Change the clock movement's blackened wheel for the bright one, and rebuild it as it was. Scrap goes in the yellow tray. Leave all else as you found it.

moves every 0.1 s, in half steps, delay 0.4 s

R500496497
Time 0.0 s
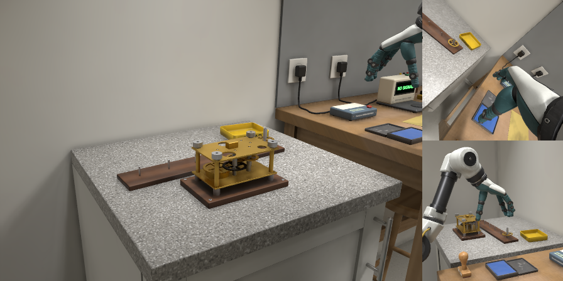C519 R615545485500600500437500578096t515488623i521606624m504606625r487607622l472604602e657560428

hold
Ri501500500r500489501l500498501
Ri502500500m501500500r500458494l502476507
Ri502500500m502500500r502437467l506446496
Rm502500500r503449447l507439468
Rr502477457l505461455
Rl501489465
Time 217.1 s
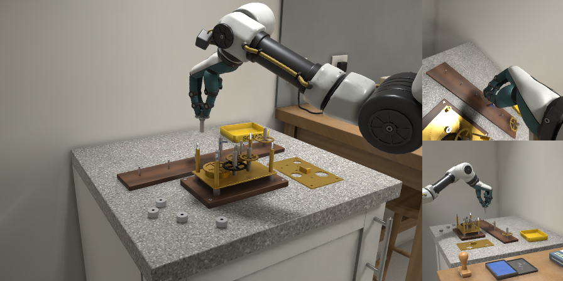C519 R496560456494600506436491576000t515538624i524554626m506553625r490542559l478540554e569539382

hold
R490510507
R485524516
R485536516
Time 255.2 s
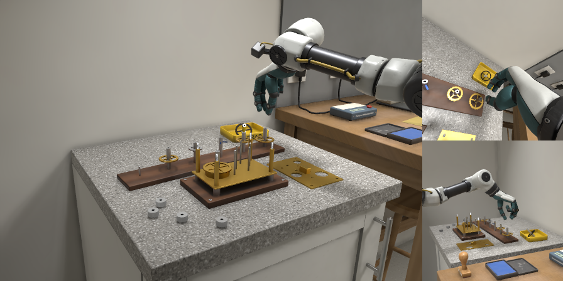C519 R538564490497600508464491593015t515532624i524562625m506561625r490540566l479539559e596531398

hold
hold
hold
hold
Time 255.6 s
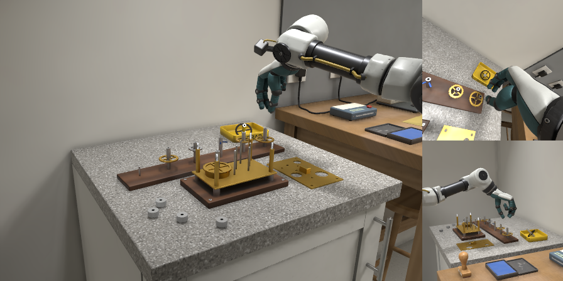C519 R539563489497600509464491593015t515532624i524562625m506561625r490540566l479539559e596531397

hold
hold
hold
hold
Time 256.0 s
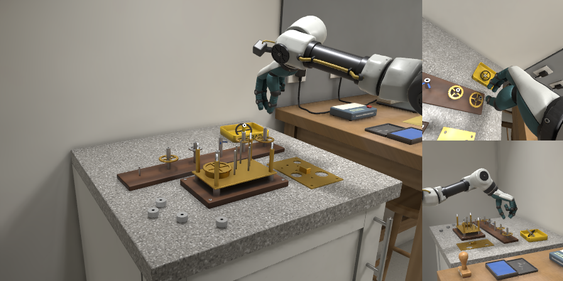C519 R538563489497600509463491593015t515532624i524562625m506561625r490540566l479539559e596532398

R500518497
R502540496
R502558493
R501554494t500505500i500495500m500496500
R501548494
R500536497i500495500m500496500
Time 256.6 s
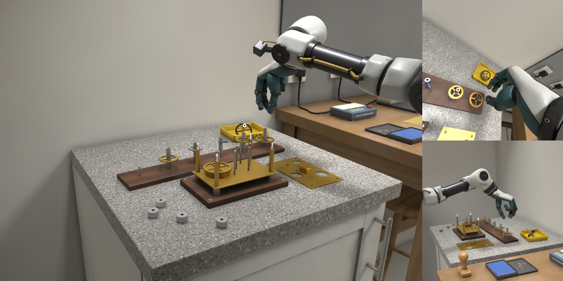C519 R539566489497600508464491593015t515532624i524562625m506561625r490540566l479539559e595532397

R500520497t500504500i500495500m500496500
R500504497t500504500i500495500m500496500
Rt500504500i500494500m500496500
Rt500501500i499498500m501500500
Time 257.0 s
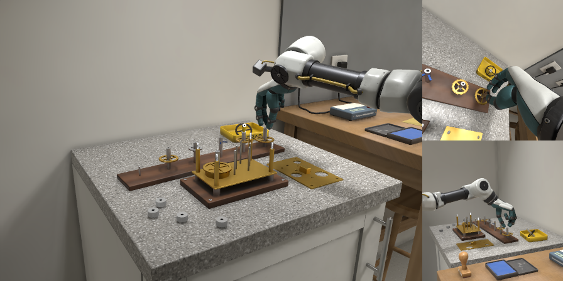C519 R539576489497600508464491593008t515536624i524558625m506558625r490540566l479539559e594535394

Rt501506498i499497499m500498499r500500499l500500499
Rt501507497i499498498m500498498r500500497l500500497
Rt501508497i499495498m500495498
Rm500495498r500500497
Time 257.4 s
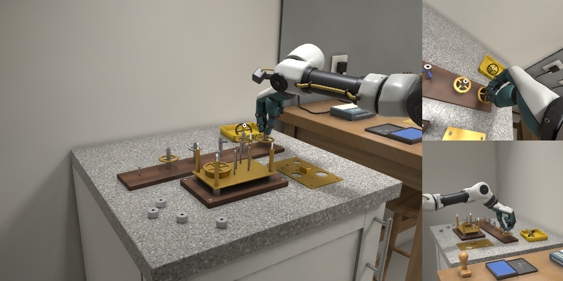C519 R539578489497600509463491593002t515538625i525554626m506555626r490540566l479539559e594535394

Rr499500497l501501498
R500486497l501501498
R500470497r500500497l500501498
R500452497
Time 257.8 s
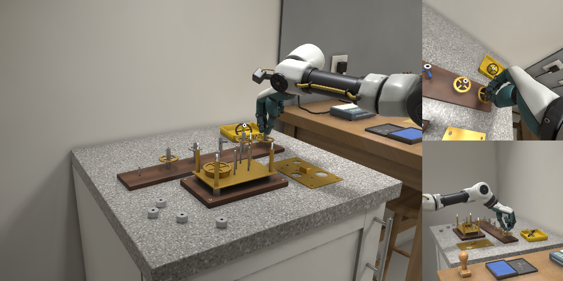C519 R539578489497600509464491593000t515539624i524553626m507555625r491540563l479539557e594535394

R500436497r500501498l500501498
R500422493
R498408487
R488412467500496500500
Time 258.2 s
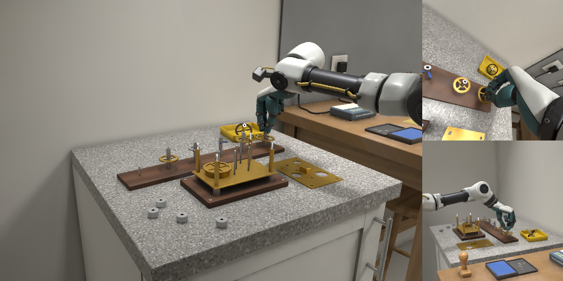C519 R539576489497600509464491593000t516539624i524553626m507555625r490540560l479540554e595534395

R475424439500490500500
R465452412500484500500
R457474395500482500500
R454490387498482501500
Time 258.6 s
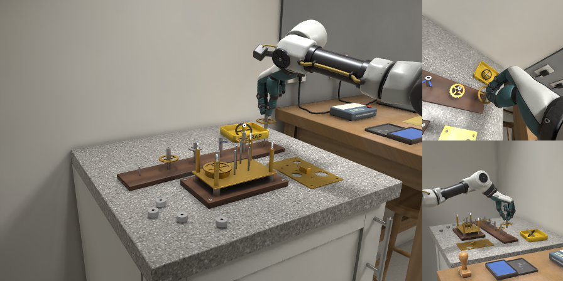C519 R538561488497600509464491593000t516539624i524553626m507555625r490541558l478541553e598531398

R453496386498482501500
R454498387500482500500
R451500387500482500500
R451498387500482500500
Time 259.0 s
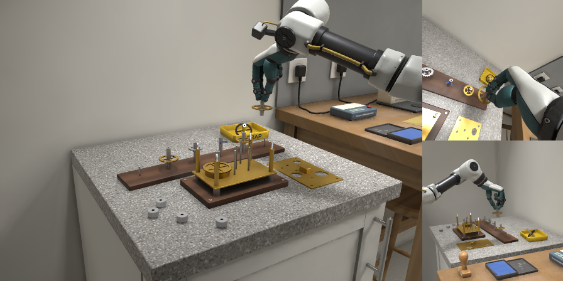C519 R532553471496600509455490589000t516539624i524553626m507555625r490541558l478541553e602536394

R451496387497482500500
R458496397497484500500
R465496416500486500500
R478498444500490500500
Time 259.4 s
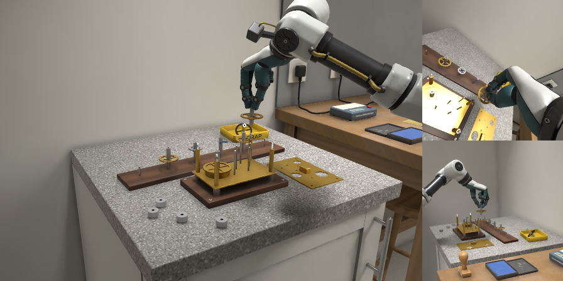C519 R523553450495599509445490583000t516539624i524553626m507555625r490541558l478541553e598545384

R490498473
Rt499506499i499497499r500501500
R499496498
hold
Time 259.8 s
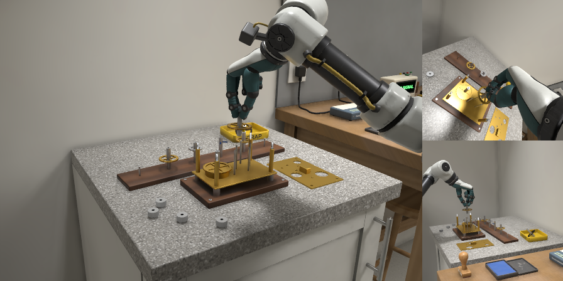C519 R515553432494599508437490577000t516539624i524553626m507555625r490541558l478541553e589551372

R498498497t500505498i499498499
R499508496r500500501l500499501
R499518496
R500524497
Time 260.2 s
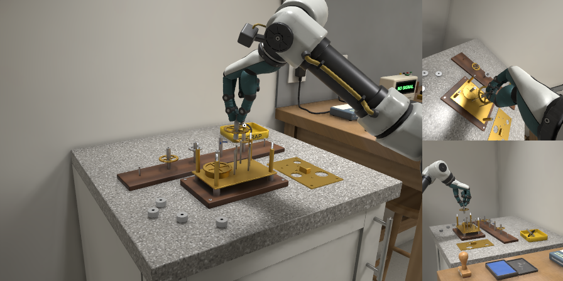C519 R515553430494600507436490576000t515539625i524553626m507555625r490542558l478541553e588552372

R499524498
R499522498
R500516497
R500508497
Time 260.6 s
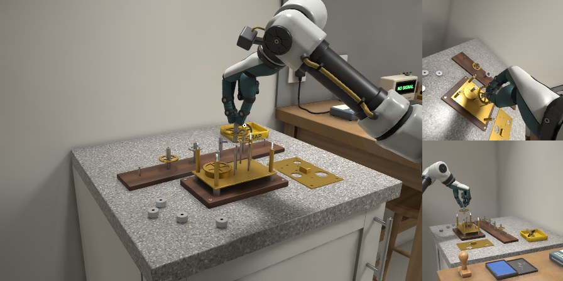C519 R514556430494600507436491576000t515538624i524553625m507554625r490542559l478540554e589552370

hold
hold
hold
hold
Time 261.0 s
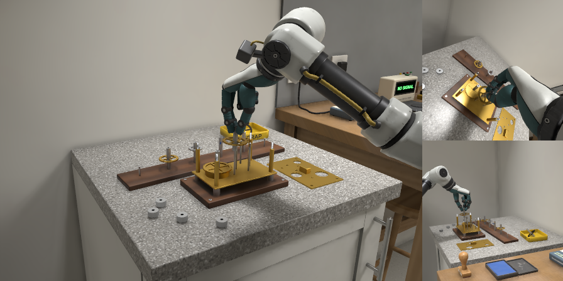C519 R514560430494600507436491576000t515538624i524553625m506554625r490542559l478540554e591553369

hold
R498498497
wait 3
R500510497
R500526497
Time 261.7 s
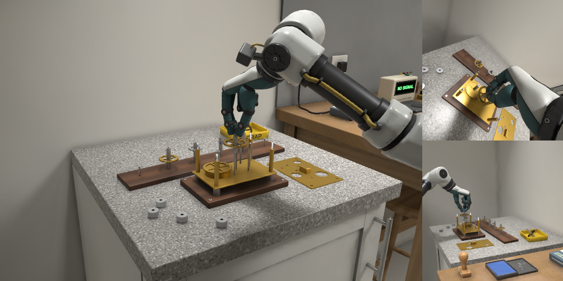C519 R514561430494600507436491576000t515538624i524553625m506554625r490542559l478540554e590553368

R500540497
R500542497
R499540498
R499536498t500504499i500499500m500497499
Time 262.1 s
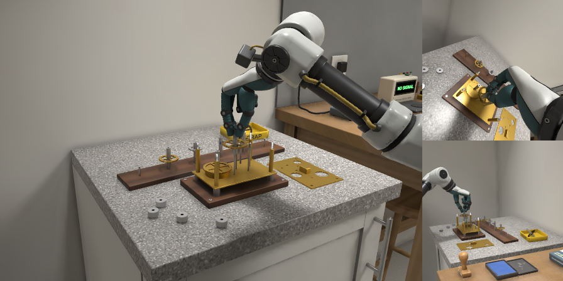C519 R514563430494600507436491576000t515538624i524553625m506554625r490542559l478540554e591554367

R500524497t500501500m500499500
R500512497t500499500i500501500m500501500
Rt500497500i500503500m500503500
Rt500495500i500505500m500505500
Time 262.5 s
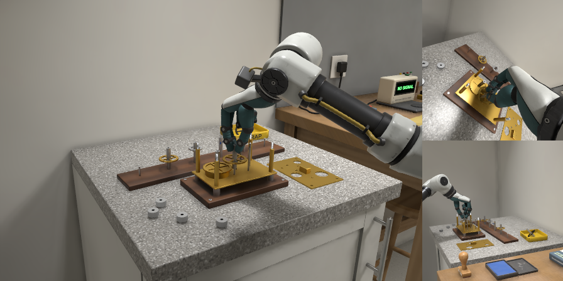C519 R514571430494600507436491576000t515538624i524553626m507554625r490542559l478540554e593555365

Rt500493500i500509500m500507500r500499503l500500502
Rt500496500i499507500r500499504
Rt500499500i499503500m500502500r500499505
R500488497r500499503l500500502
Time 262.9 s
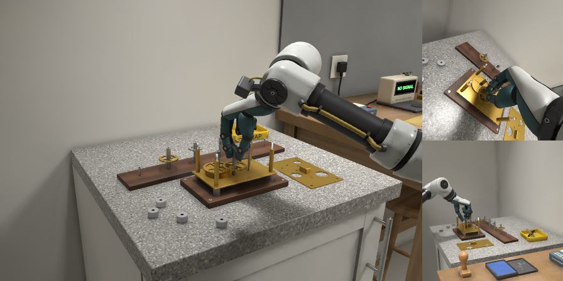C519 R514573430494600507436491576007t515535625i524556626m507558625r490542559l478540554e593556364

R500472497r500500502
R499458498r500500502
R499452498r500500501l500500502
R499460498
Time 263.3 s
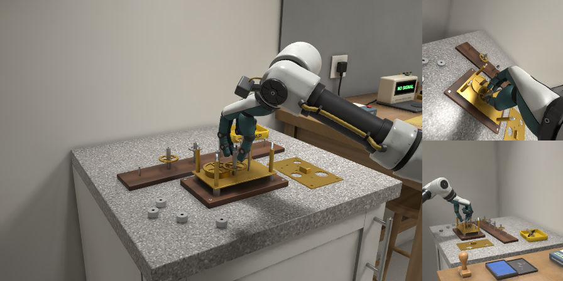C519 R514573430494600507436491576016t515532625i523562626m507562625r490541564l478540556e593556364

R500476497l501499502
hold
hold
hold
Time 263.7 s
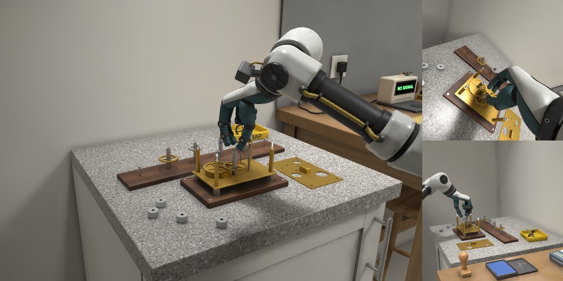C519 R514566430494600507436490576015t515532625i523561626m507562625r490540566l478540558e591554367

R486492505
R469488515500498500500
R439488532500494500500
R418494543500492500500
R404496551500492500500
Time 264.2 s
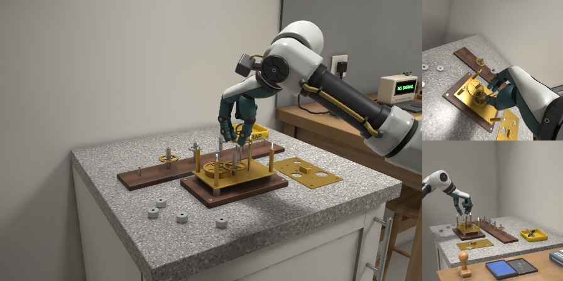C519 R514565430494600507436491576015t515532625i523561626m507562625r490540566l479539560e591554367

R402496553501492502500
R404496551503492500500
R407496549503492500500
R423496540501494502500
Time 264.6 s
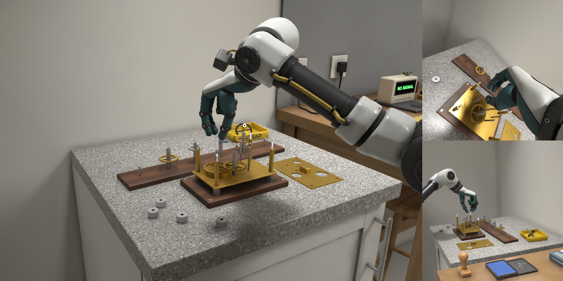C519 R500564438494600506433491573015t515532625i523561626m507562625r490540566l479539560e576549370

R444494529501496502500
R471496514
R489496506
hold
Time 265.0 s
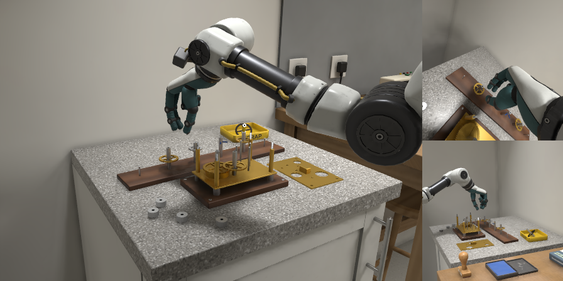C519 R482564448494600506429491570015t515532625i523561626m507562625r490540566l479539560e559538375

hold
hold
R500518497
R500540497
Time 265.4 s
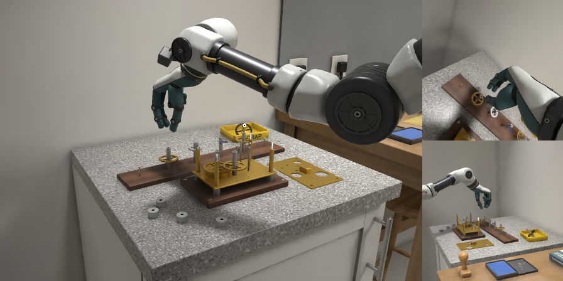C519 R478564450493600506428491569015t515532625i523561626m507562625r490540566l479539559e555534376

R501558494
R502554496t500506500i500494500m500495500
R502548496
R500534497t500506500i500493500m500494500
R500518497t500505500i500493500m500494500
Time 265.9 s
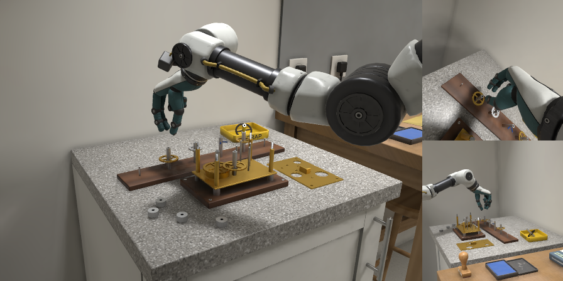C519 R478569450493600507428490569015t515532625i523561626m507562625r490540566l479539560e556535375

Rt500502500i500496500m500494500
Rt500505498i500497498m500498498
Rt501508497i499497498r500500497l500500497
hold
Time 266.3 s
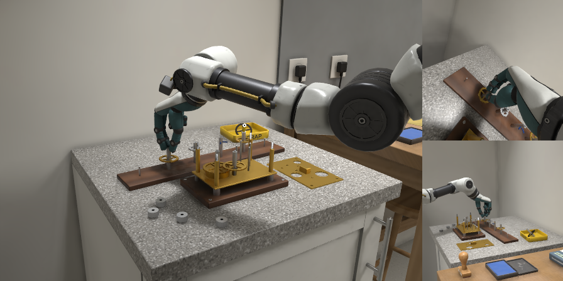C519 R478578450493600507428490569004t515537625i524555626m507556626r490540566l479539560e556536374

Rm499498499r500500497
Rt501506498i499496498m499497499r500500497l501501498
hold
Rt501505498r500500497l500501498
